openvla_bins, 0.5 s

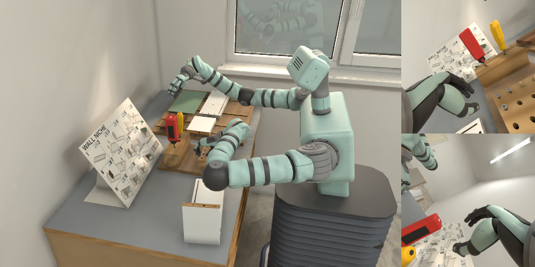R -118 -170 1433, -49 87 -2, -20 -13 -97, 48, tips 13 9 104, 20 70 105, 5 70 105. L 12 83 1366, -19 70 69, 98 19 8, 20, tips 12 -23 104, 20 -55 105, 6 -56 106. Base. Camera 912, -2 -85 -52

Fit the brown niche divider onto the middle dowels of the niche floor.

129 127 129 128 128 128 153 128 128 128 128 128 128 128 128 128 128 128 129 127 128 128 63 128 128 128 128 128 128 128 128 128 155 10 128
